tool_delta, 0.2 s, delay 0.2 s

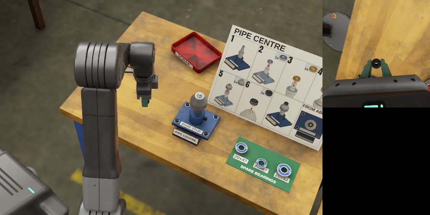R -44 1188 907, 0 100 0, -1 0 100, 26. Base. Camera 1266, 1 81 59, 100 -1 0

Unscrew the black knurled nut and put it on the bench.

R506502561500500522474 B500500500
